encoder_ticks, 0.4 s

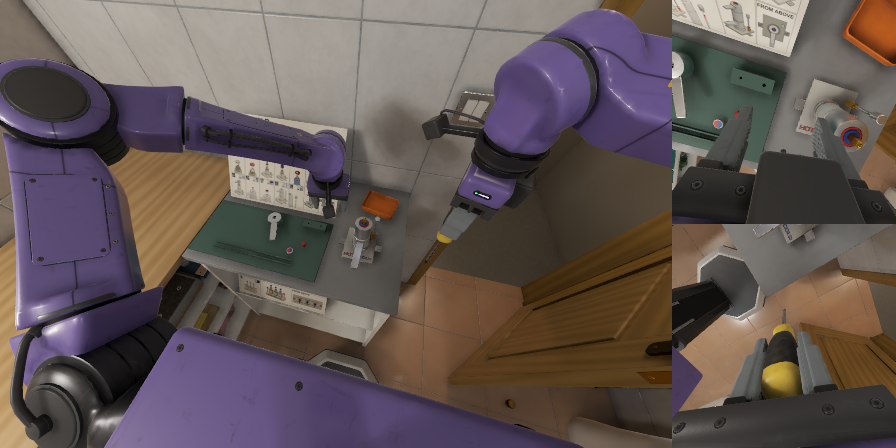R joints 145 40 67 114 98 108 -40, 377 -117 357, 0 0 -100, 94 -33 0, 30. L joints 130 30 47 108 -56 -70 90, 513 133 176, 22 3 -97, 10 -99 -1, 66. Torso joints 798. Base. Head 14 54. Camera 121 18 654, 56 14 -81, 25 -97 0
3699,2502,2808,3349,3167,3276,1592,30,3524,2391,2587,3281,1415,1256,3070,66,798,0,0,2048,2210,2668

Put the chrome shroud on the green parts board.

3699,2501,2809,3349,3168,3276,1594,20,3413,2217,2687,3071,1638,1139,2988,66,799,0,0,2048,2208,2667
